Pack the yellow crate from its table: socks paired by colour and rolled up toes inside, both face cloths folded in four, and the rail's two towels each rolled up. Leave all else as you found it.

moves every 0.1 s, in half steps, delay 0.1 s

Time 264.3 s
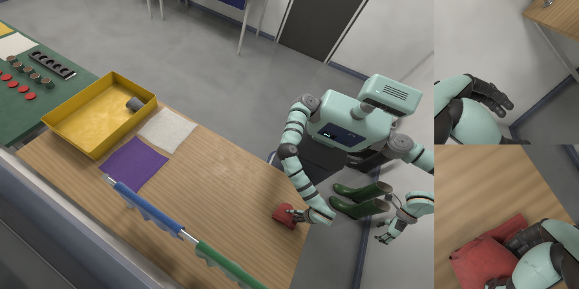C558 R613747306434567533560574469031t512518605i518561605m504561605e595687361 L694715283499600501546500589041t513487604i518434605m503434605e779666318

R513486496494502487500t500499500i500501500m500501500
R513484496492502488500t500494500i500506500m500505500
R513482496492500486500t500499500i500501500m500501500
R510484497492500486500t500494500i500506500m500506500
R502484501491500484500t500499500i500501500m500501500
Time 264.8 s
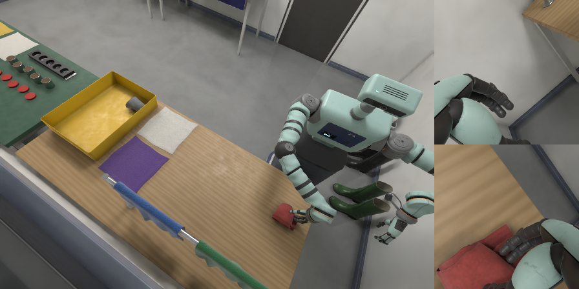C558 R617744304442576529568565465039t512514605i518565605m503565605e593686362 L695715283499600501546500589041t513487604i518434605m503434605e779666318

R499484504490500480500t501494500i500506500m500506500
R495482505487500475500t501499500i500501500m500501500
R491482507486500473500t500493500i500506500m500506500
R488482508487500475500t500498500i500501500m500501500
R486480510487500475500t500493500i500506500m500506500e461508532
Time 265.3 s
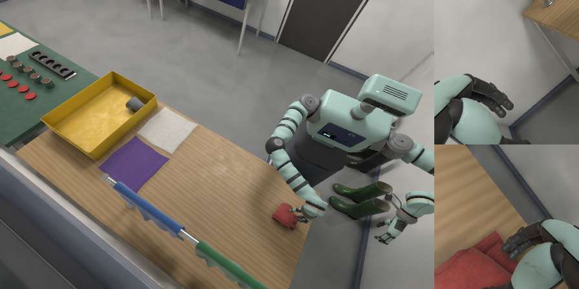C558 R617740305460590520579545459050t513508605i518571605m503571605e584688368 L694715283499600501546500589041t513487604i518434605m503434605e779666318

R484480511486500473500t500498500i500501500m500501500
R480480512486500473500t500493500i500506500m500507500
R479480514487500475500t500498500i500502500m500502500
R479482514487500477500t500493500i500507500m500507500
R479484514490500478500t500497500i500502500m500502500
